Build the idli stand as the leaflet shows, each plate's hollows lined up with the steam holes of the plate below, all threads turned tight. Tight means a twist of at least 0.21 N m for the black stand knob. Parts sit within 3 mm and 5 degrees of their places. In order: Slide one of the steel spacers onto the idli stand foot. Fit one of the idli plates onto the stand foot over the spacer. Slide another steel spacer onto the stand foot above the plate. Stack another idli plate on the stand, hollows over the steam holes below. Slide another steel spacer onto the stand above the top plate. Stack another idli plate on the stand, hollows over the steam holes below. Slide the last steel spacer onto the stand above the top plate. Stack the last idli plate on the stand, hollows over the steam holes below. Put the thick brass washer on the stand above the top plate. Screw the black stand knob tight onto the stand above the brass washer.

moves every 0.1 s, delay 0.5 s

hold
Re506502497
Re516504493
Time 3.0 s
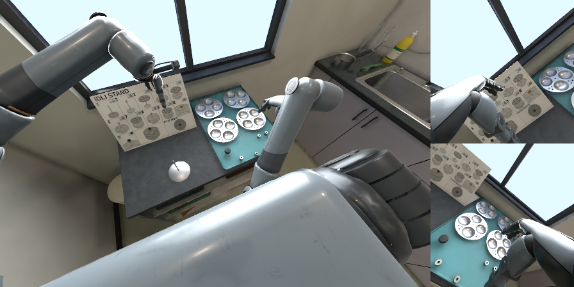C559 R555616347500600500463500593096t517487622i529606624m506607625r482607621e530621268 L447596363500600500536499407096t517513622i529394623m506393625r482393621e392551276 E477559

Re522505491
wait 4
B500500502
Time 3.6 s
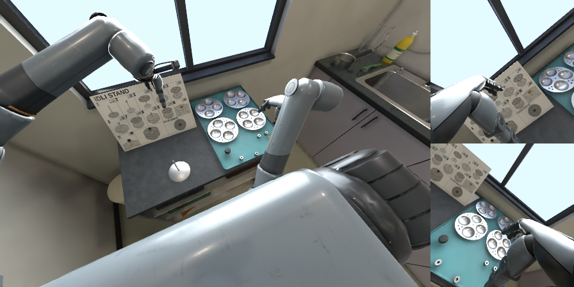C559 R555616347500600499463501593096t517487622i529606623m506607625r482607621e533621266 L447596363500600499536499407096t517513622i529394623m506393625r482393621e392551276 E477559

B499500508
B499500516
B498500526
L498500499 B497500534
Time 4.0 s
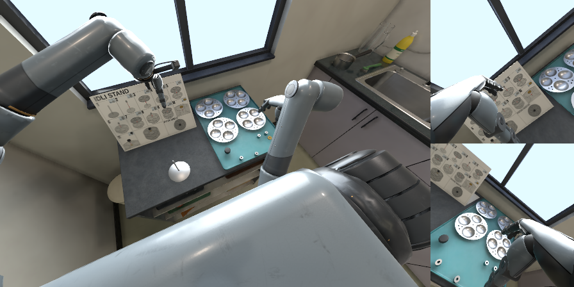C559 R555616347500600500463500593096t517487622i529606623m506607625r482607621e536622265 L447596363500600500536499407096t517513622i529394623m506393625r482393621e392551276 E477559

R498499500 B497500541
R498499499 B497500547
L499499499 B496500553
B495500560
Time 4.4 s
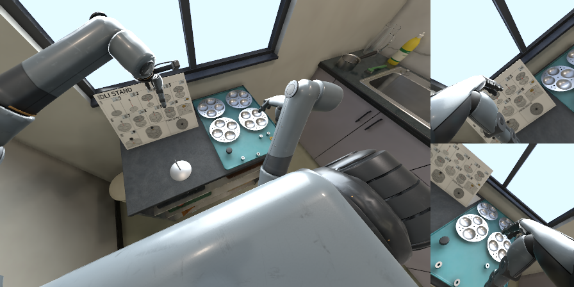C559 R555616347500600500463500593096t517487622i529606623m506607625r482607621e536622264 L447596363500600499536499407096t517513622i529394623m506393625r482393621e392551277 E477559

R500500500 B495500565
B494500571
L499500499 B494500575
B494500579
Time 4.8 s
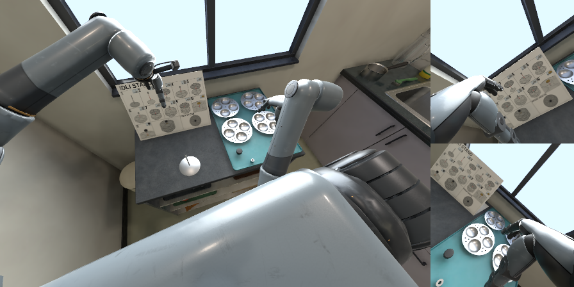C559 R555616347500600500463500593096t517487622i529606623m506607625r482607621e537622264 L447596363500600499536499407096t517513622i529394623m506393625r482393621e393551278 E477559

R499499499 B494499581
B493499584
B493499585
R500500499 B493499585
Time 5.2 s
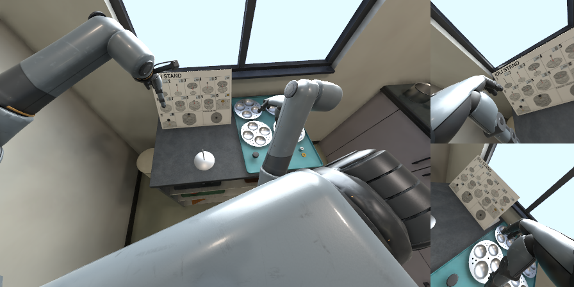C559 R555616347500600499463500593096t517487622i529606623m506607625r482607621e537622264 L446596363500600499536499407096t517513622i529394623m506393625r482393621e393551279 E477559

B494499585
B494499584
L500500500 B494499582
B493499578
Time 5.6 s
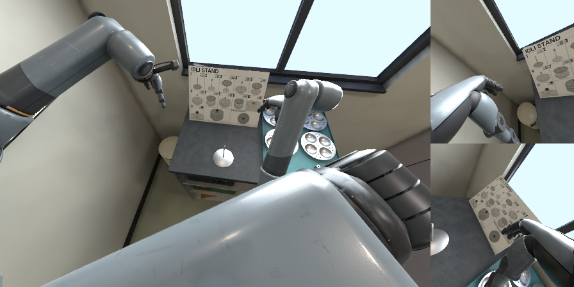C559 R555616347500600499463500593096t517487622i529606623m506607625r482607621e537622264 L446596363500600499536499407096t517513622i529394623m506393625r482393621e393551279 E477559

B494499575
B494500571
B495500566
B495500560
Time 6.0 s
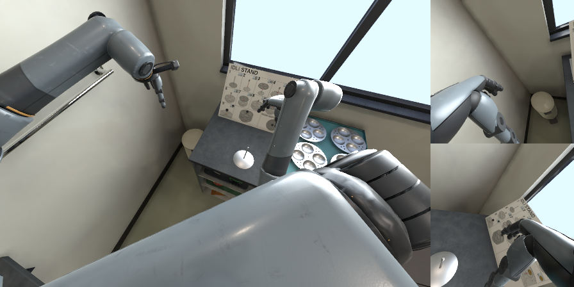C559 R555616347500600499463500593096t517487622i529606623m506607625r482607621e537622264 L446596363500600499536499407096t517513622i529394623m506393625r482393621e393551279 E477559

R501500500 L501500501 B496500554
R502500500 B497500547
B497500540
L501500500 B497500533
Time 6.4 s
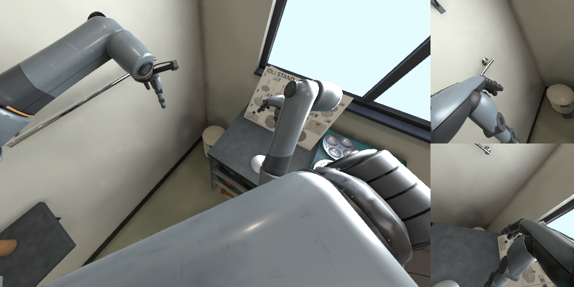C559 R555616347500600500463500593096t517487622i529606623m506607625r482607621e537622264 L446596363500600500536499407096t517513622i529394623m506393625r482393621e393551278 E477559

B498500525
L502500500 B499500517
R502500500 L502500501 B499500509
B497500503
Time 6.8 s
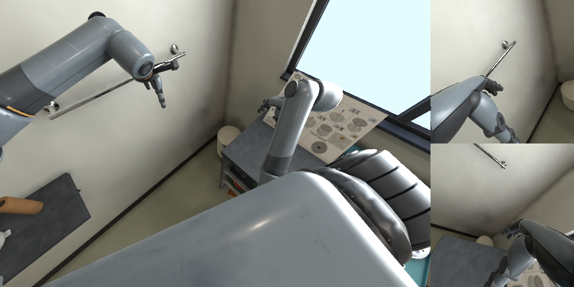C559 R555616347500600500463500593096t517487622i529606623m506607625r482607621e537622265 L446596363500600500536499407096t517513622i529394623m506393625r482393621e392551277 E477559

R501500500 B488500500
B475500499
B461500499
B451500499
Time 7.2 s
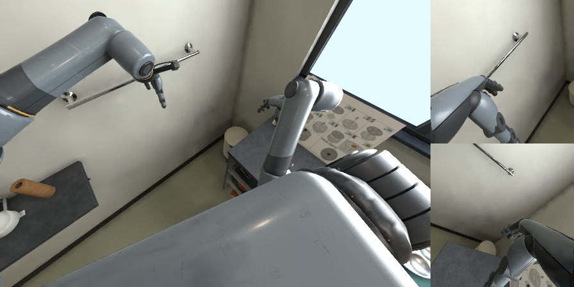C559 R555616347500600500463500593096t517487622i529606623m506607625r482607621e536622265 L447596363500600500536499407096t517513622i529394623m506393625r482393621e392551276 E477559

B443500499
B438500499
B437500500
B439500500
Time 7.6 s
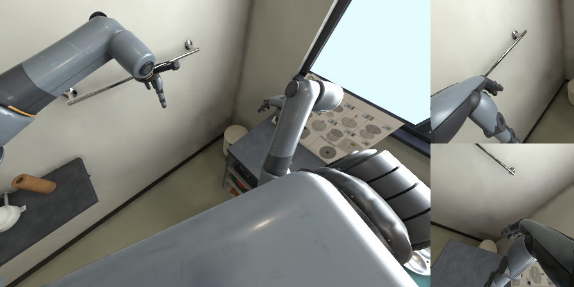C560 R555617346500600499463501593096t517487622i529606623m506607625r482607621e536622265 L447597363500600499536499407096t517513622i529394623m506393625r482393621e392551275 E477559

B444500500
B451500500
B462500500
B474500500
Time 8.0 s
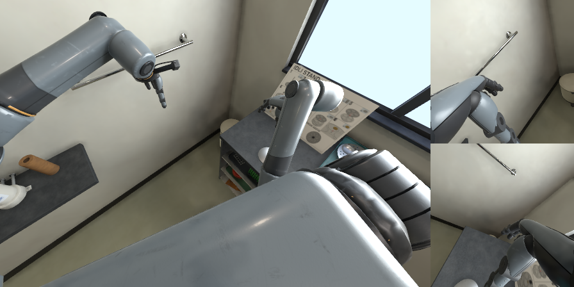C559 R555616347500600500463500593096t517487622i529606623m506607625r482607621e535622269 L447596363500600500536500407096t517513622i529394623m506393625r482393621e390551279 E477559

B488500500
B498500497
B502500489
B503500479
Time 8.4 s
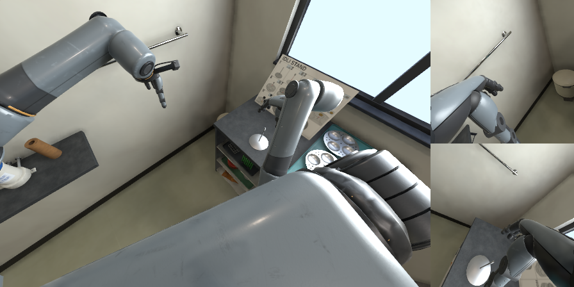C559 R555616347500600500463500593096t517487622i529606623m506607625r482607621e535622268 L447595364500600500536500407096t517513622i529394623m506393625r482393621e390551279 E477559

R502500499 L502499499 B503500469
L504498498 B503500460
R503500498 B504500451
B505500444
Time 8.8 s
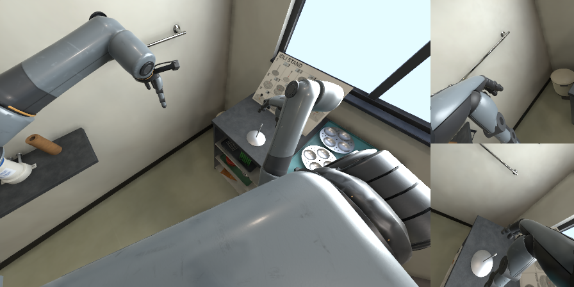C559 R555616347500600500463500593096t517487622i529606623m506607625r482607621e536622265 L447596363500600500536500407096t517513622i529394623m506393625r482393621e392551276 E477559

L500501502 B506500438
B506499432
R501500500 B507499426
L502499499 B507499422
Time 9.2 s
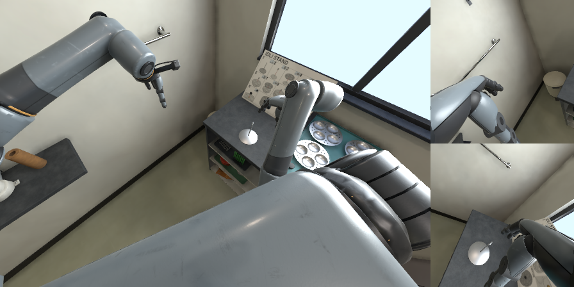C559 R555616347500600500463500593096t517487622i529606623m506607625r482607621e535622266 L447596364500600500536500407096t517513622i529394623m506393625r482393621e391551274 E477559

R502500499 B507499420
B507499418
B507499417
B507499417
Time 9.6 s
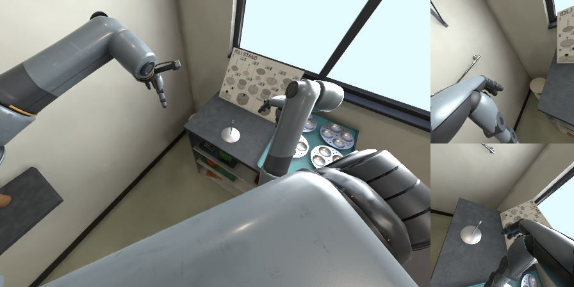C559 R556616347500600499463500593096t517487622i529606623m506607625r482607621e537622264 L447596363500600499536499407096t517513622i529394623m506393625r482393621e392551276 E477559

B507499419
B507499421
B507499426
B507499431
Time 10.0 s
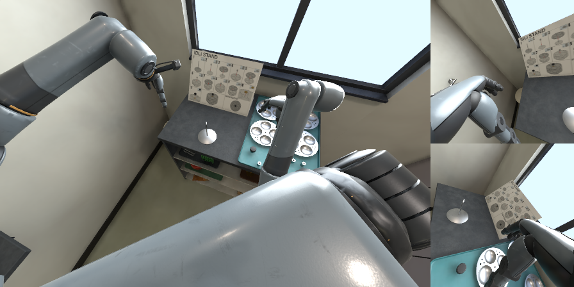C559 R556616347500600500463500593096t517487622i529606623m506607625r482607621e535622265 L447596363500600499536499407096t517513622i529394623m506393625r482393621e390551272 E477559

B506499437
B505499443
B504499450
B503500458
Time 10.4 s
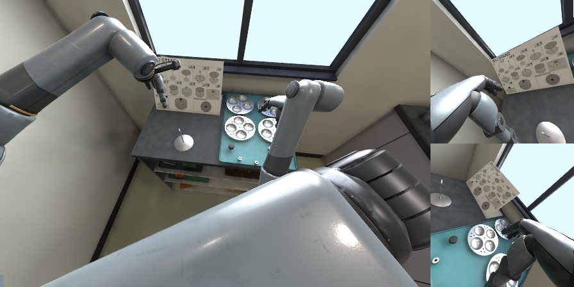C559 R556616347500600500463500593096t517487622i529606623m506607625r482607621e535622265 L447596363500600499536499407096t517513622i529394623m506393625r482393621e391551272 E477559

R499499500 L499499499 B503500467
B502500476
B501500486
R498500500 L498500499
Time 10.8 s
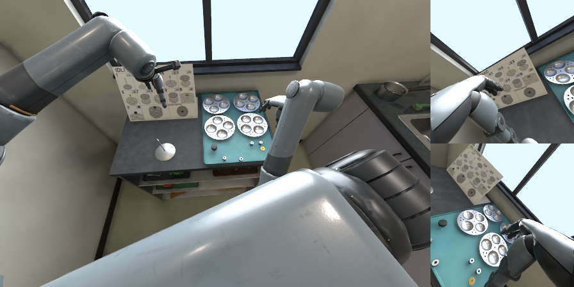C559 R556616347500600500463500593096t517487622i529606623m506607625r482607621e536622265 L447596363500600499536499407096t517513622i529394623m506393625r482393621e391551274 E477559

hold
hold
hold
hold
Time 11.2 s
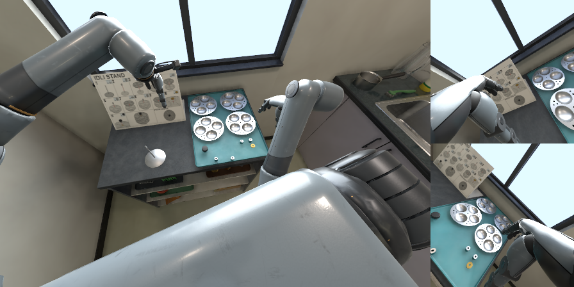C559 R555616347500600500463500593096t517487622i529606623m506607625r482607621e536622265 L447596363500600499536499407096t517513622i529394623m506393625r482393621e392551276 E477559

hold
E510495
E532483
E557471
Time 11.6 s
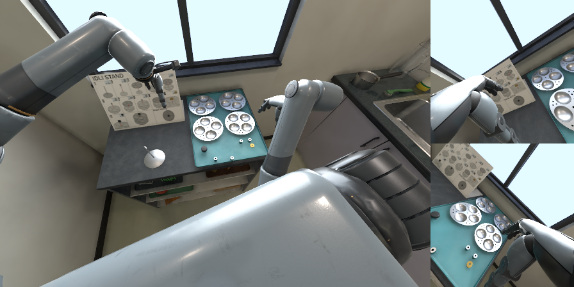C559 R555616347500600500463500593096t517487622i529606623m506607625r482607621e536622265 L447596363500600500536499407096t517513622i529394623m506393625r482393621e392551276 E477559

E569465
E558470
hold
hold
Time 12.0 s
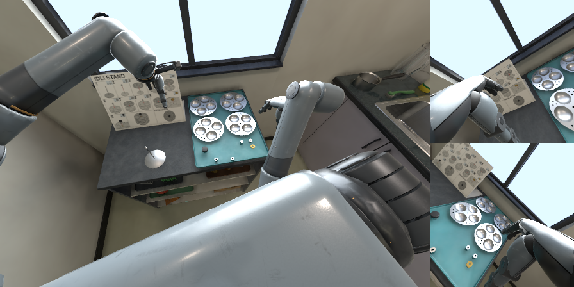C559 R557617346500600500465500594096t517487622i529606623m506607625r482607621e537622264 L449596364500600499534499406096t517513622i529394623m506393625r482393621e393551278 E478559

hold
hold
hold
hold
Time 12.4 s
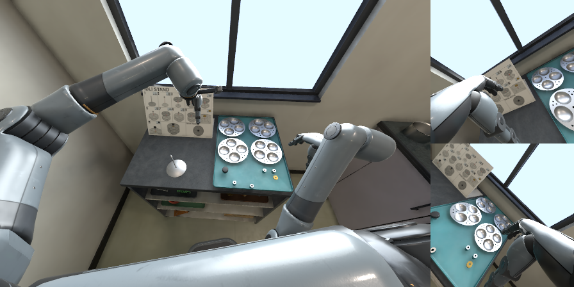C552 R582619327500600500488500599096t517487622i529606623m506607625r482607621e543624252 L481598370500600499511499401096t517513622i529394623m506393625r482393621e406553299 E492552

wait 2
L503501499500500498500
L507503497499500495500
L511505494498500491500
L516507491497500488500e495506497
L521507489496500484500e494508496
L525506487495500480500e493510495
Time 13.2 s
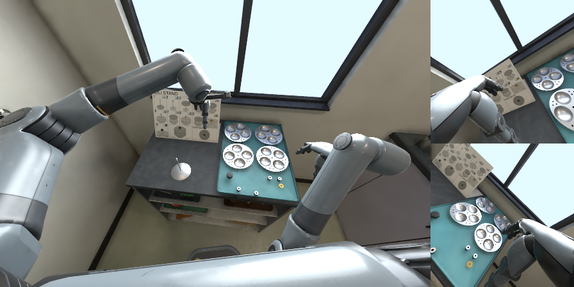C550 R587619322500600500493500600096t517487622i529606623m506607625r482607621e544625249 L488598370500600499506499400096t517513622i529394623m506393625r482393621e409554303 E495550

L528505484494499476500e493514494
L530502481492497472500e490514492
L532497479490496469500e490516491
L532490479488494466500e491519490
